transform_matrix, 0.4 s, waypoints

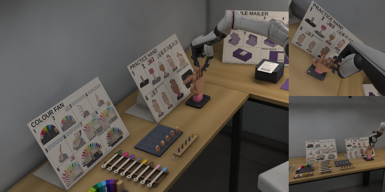R 738 68 182, 2 2 -100, 89 45 3, 4, tips 22 47 176, 23 80 178, 9 64 90, -14 60 79, -31 59 72. Base. Camera -857 1221 1200, 76 -40 -51, -49 -87 -6
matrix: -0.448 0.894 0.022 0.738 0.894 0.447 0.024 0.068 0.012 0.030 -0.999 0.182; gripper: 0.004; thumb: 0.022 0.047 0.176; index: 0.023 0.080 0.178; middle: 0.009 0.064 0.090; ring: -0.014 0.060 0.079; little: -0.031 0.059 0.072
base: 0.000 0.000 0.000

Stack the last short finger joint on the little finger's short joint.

matrix: -0.448 0.894 0.023 0.738 0.894 0.447 0.024 0.069 0.011 0.031 -0.999 0.178; gripper: 0.000; thumb: 0.022 0.050 0.175; index: 0.023 0.078 0.177; ring: -0.015 0.060 0.079
